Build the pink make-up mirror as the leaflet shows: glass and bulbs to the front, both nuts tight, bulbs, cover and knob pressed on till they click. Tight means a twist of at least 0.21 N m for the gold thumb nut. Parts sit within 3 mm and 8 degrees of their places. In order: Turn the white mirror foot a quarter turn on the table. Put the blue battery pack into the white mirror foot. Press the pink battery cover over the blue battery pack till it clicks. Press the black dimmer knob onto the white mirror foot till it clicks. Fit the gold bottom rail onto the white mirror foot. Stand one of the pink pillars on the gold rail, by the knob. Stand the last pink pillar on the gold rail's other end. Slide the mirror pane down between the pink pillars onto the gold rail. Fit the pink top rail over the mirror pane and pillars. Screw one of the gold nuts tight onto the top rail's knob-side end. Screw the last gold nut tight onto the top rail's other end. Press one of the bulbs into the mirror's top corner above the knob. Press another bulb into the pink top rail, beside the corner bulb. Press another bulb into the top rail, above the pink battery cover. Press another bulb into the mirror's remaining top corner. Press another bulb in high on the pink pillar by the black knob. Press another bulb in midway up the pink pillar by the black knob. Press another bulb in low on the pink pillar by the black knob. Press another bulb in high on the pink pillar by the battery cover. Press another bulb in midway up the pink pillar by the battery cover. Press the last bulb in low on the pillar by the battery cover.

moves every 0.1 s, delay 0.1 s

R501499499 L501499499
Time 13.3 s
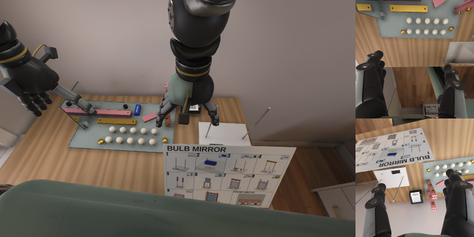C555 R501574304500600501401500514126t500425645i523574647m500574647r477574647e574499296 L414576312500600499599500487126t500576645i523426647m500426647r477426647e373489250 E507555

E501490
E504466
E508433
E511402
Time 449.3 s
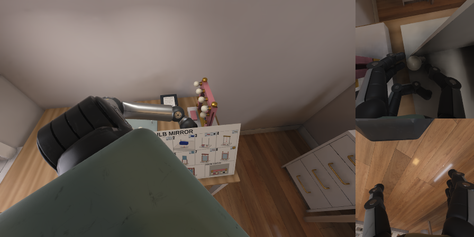C553 R559779170509599490573500568126t500421643i523577645m500578644r477578645e563631173 L536686339551586495483505402041t500530645i523472647m500471647r477522598e426603342 E549553

Lt500501500i500505500m500505500
Lt500496500i500504501m500504501
Lt500495502i500504501m500504501
Li500505500m500504500
Li500506499m500505499
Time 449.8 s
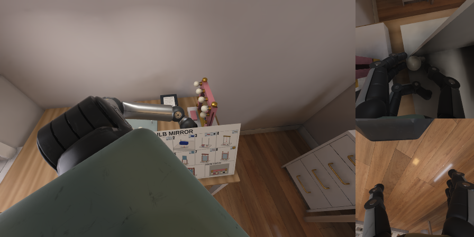C553 R559779170509599490573500568126t500421643i523577645m500578644r477578645e563631173 L536686339551586495483504402035t500528646i523476648m500475648r477522598e426603342 E549553

Li500506499m500506499
Lt500498500i500506500m500505500
Li500505500m500505500
Li500506500m500505500
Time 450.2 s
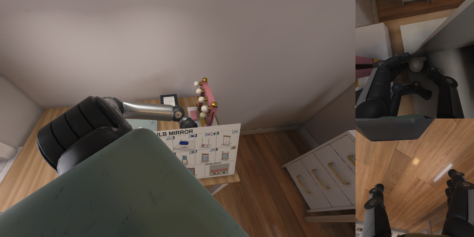C553 R559779171509599490573500568126t500421643i523577645m500578644r477578645e563631174 L536685339551586495483504402028t500527647i523483647m500481647r477522598e426603342 E549553

Li500506498m500505499
Li500507498m500505499
Li500507497
L499501500i500507497
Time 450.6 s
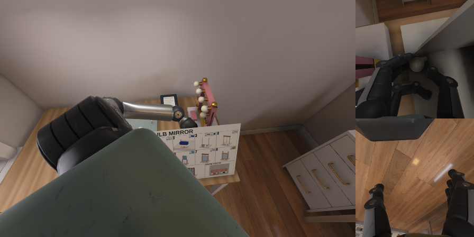C553 R559779171509599490573500568126t500421643i523577645m500578644r477578645e563631173 L537685339551586495483504402027t500527647i523487646m500483647r477522598e426603342 E549553

L498500500501499500500i500507497m500503499
L497499500
L497498500i500503499
L497496500501500500500
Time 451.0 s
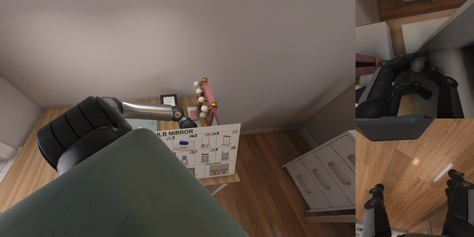C553 R559779170509599490573500568126t500421643i523577645m500578644r477578645e563631173 L536685340551586496484505401026t500528647i523492645m500483647r477522598e426602342 E549553

L496494500
L496494501i500503499
Li500504498
Li500504498
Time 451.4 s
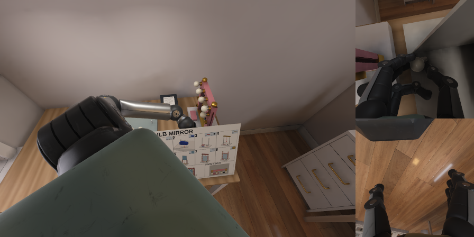C553 R559779170509599490573500568126t500421643i523577645m500578644r477578645e563631173 L534683340551586496484505401026t500528647i523493644m500484647r477522598e424601342 E549553

Li500504498
hold
hold
L496497502
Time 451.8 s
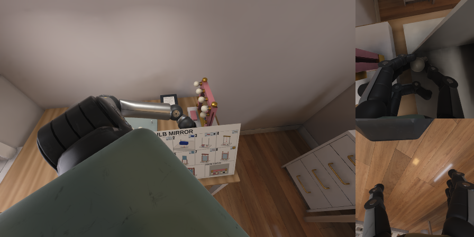C553 R559779170509599490573500568126t500421643i523577645m500578644r477578645e563631173 L534683340551586496484505401026t500528647i523494643m500484647r477522598e424601342 E549553

L492494505
L490491506
L489490505
L486488506
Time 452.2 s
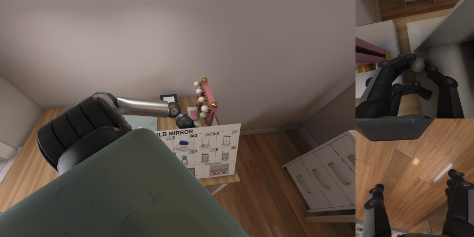C553 R559779170509599490573500568126t500421643i523577645m500578644r477578645e563631173 L531681343551586496484506401026t500528647i523494643m500484647r477522598e422598343 E549553

L483486507
L479486507
L475488505
L474487504501500500500
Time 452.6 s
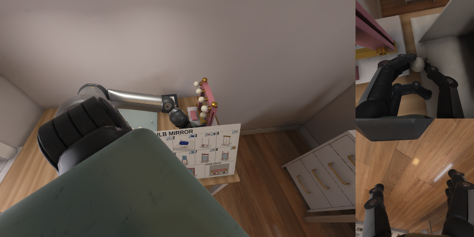C553 R559779170509599490573500568126t500421643i523577645m500578644r477578645e563631173 L523676346551586496484505401026t500528647i523494643m500484647r477522598e416589345 E549553

L473487503
L476488502
L481489501
L489494501
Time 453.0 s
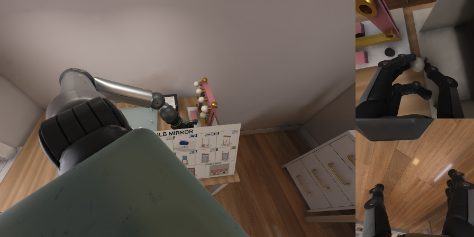C553 R559779170509599490573500568126t500421643i523577645m500578644r477578645e563631173 L512671348551586497484506401026t500528647i523494643m500484647r477522598e409575347 E549553

hold
L500499499
hold
L498499499500501499500
L490502502502508497500
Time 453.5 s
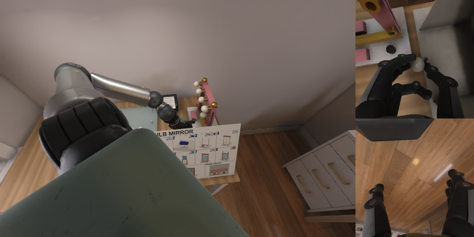C553 R559779170509599490573500568126t500421643i523577645m500578644r477578645e563631173 L511670348551586497484506401026t500528647i523494643m500484647r477522598e408571347 E549553

L480504504505516495500
L469504505508524492500
L458505506511530489500
L450503504513531487500
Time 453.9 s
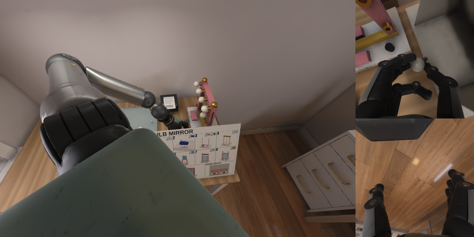C553 R559779170509599490573500568126t500421643i523577645m500578644r477578645e563631173 L503671350556582490464514408026t500528647i523494643m500484647r477522598e406561348 E549553

L446502502516529485500
L446500500518525485500
L446500498520521485500
L446499497522518486500
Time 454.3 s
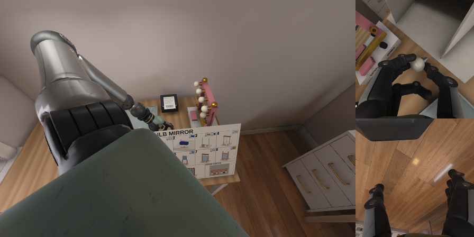C553 R559779170509599490573500568126t500421643i523577645m500578644r477578645e563631173 L481672351566572481436543436026t500528647i523494643m500484647r477522598e407548350 E549553

L446499497525515487500
L446499497529513489500
L447500497532510492500
L452500498533507496500
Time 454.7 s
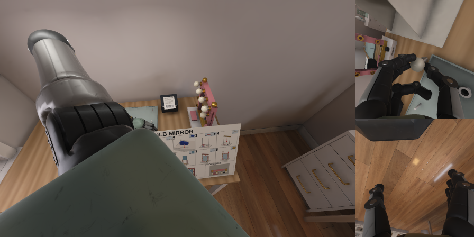C553 R559779170509599490573500568126t500421643i523577645m500578644r477578645e563631173 L457672352576564489436572475026t500528647i523494643m500484647r477522598e406548349 E549553

L457501499533504500500
L470502499527502502500
L481502500519500503500
L492501500509499502500
